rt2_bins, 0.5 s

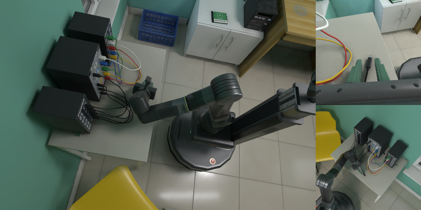R 515 -50 826, -8 -78 -62, -100 10 0, 29. Base. Camera 486 435 1754, -4 -37 -93, -98 -17 11

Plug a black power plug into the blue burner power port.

0 127 119 109 128 128 128 188 128 128 128
